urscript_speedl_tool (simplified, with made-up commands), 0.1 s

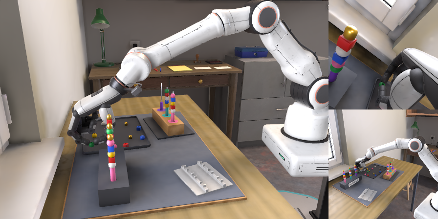R -229 392 787, -9 100 -2, -97 -10 -22, 0, tips 24 50 155, 26 81 157, 9 61 99, -14 57 89, -30 57 79. Base. Camera 427, 0 33 94, 100 0 0

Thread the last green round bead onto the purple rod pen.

speedl(in_tool([-0.073, -0.086, -0.095, 0.00, 0.00, -0.04]), a=5)
rq_move(255)
set_thumb([0.000, 0.000, 0.000])
set_index([0.000, 0.000, 0.000])
set_middle([0.000, 0.002, -0.009])
set_ring([0.000, 0.005, -0.011])
set_little([-0.002, 0.006, -0.017])
set_base([0.000, 0.000, 0.00])
